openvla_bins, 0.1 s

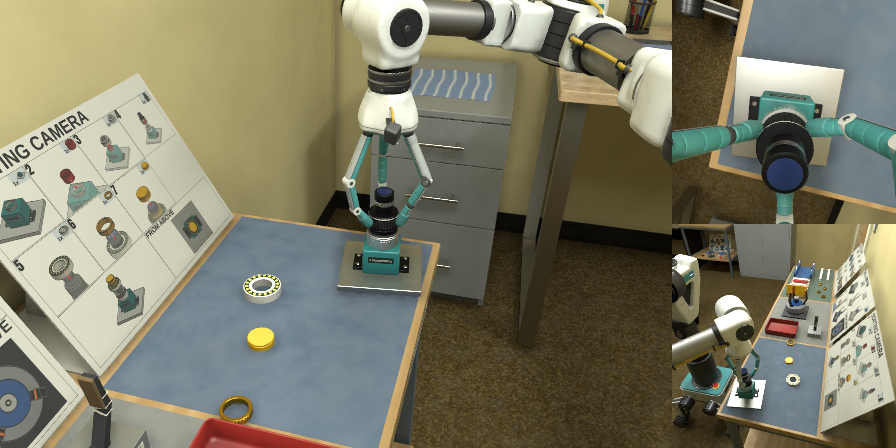R 74 -14 931, 1 85 52, -86 -26 43, 40, tips 0 -26 199, 24 13 199, -22 14 199. Base. Camera 582, 0 -85 -52

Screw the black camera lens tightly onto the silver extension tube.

128 128 128 128 166 151 36 128 128 128 128 128 128 128 128 128 128 128 128
